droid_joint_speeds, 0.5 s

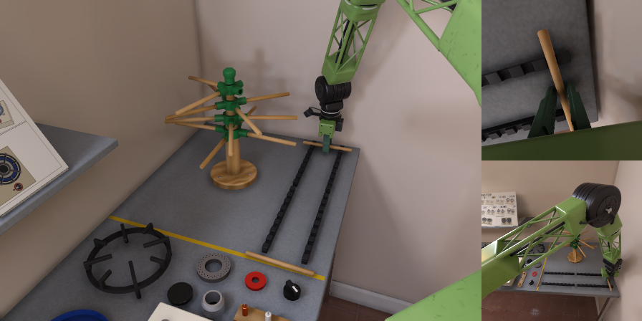R joints 17 67 90 -8 19 -52, 909 -277 3, 6 -7 -100, 67 -74 9, 21. Torso joints 871. Base. Camera 24 465 688, 76 -35 -54, -43 -90 -3

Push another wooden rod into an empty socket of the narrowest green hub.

[0.00, 0.00, 0.00, 0.01, -0.01, -0.01, 1.00, 0.000, 0.000, 0.000, 0.000]
